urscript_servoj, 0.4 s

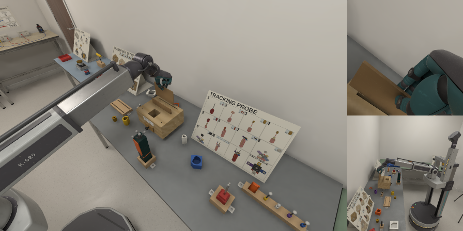R joints 15 99 244 -2 -62 5, 848 -211 250, -1 1 -100, 94 -33 -1, 1, tips 15 39 122, 23 56 121, 6 55 123, -8 29 66, -17 31 58. Torso joints 664. Base. Camera 202 -598 756, 63 33 -70, 41 -91 -6
servoj([0.2686, 1.7192, 0.244, -0.0403, -1.0853, 0.0802])
rq_move(252)
set_thumb([0.015, 0.039, 0.122])
set_index([0.023, 0.056, 0.121])
set_middle([0.006, 0.055, 0.123])
set_ring([-0.008, 0.029, 0.066])
set_little([-0.017, 0.031, 0.058])
set_torso([0.664])
set_base([0.000, 0.000, 0.0000])

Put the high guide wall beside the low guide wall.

servoj([0.3058, 1.7124, 0.246, -0.0198, -1.0767, 0.0405])
rq_move(255)
set_thumb([0.016, 0.047, 0.119])
set_index([0.023, 0.053, 0.120])
set_middle([0.006, 0.052, 0.121])
set_ring([-0.008, 0.029, 0.064])
set_little([-0.016, 0.031, 0.060])
set_base([0.000, 0.000, -0.0001])
